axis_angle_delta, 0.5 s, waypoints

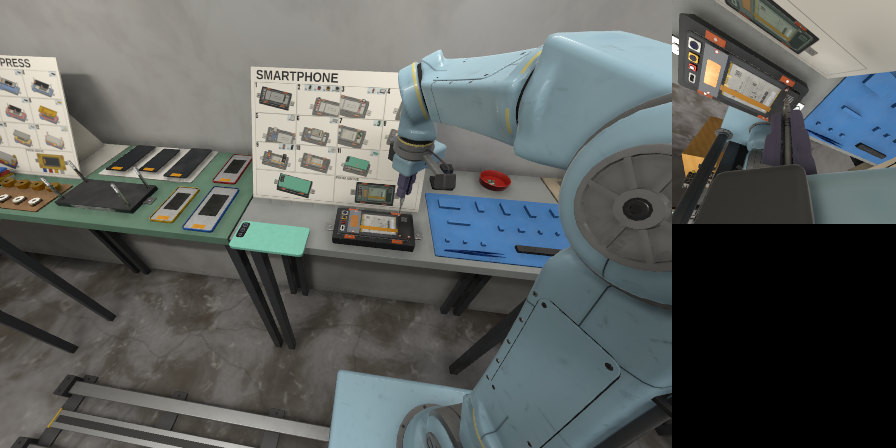R 446 116 101, 1 -1 -100, 69 -72 1, 7. Base. Head 8 46. Camera 20 196 426, 69 10 -72, 14 -99 0

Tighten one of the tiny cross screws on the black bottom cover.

position: -0.2 -0.5 0.0; rotation: 0.01 0.01 1.00 56.5; gripper: 0.0
base: 0.0 0.0 0.0
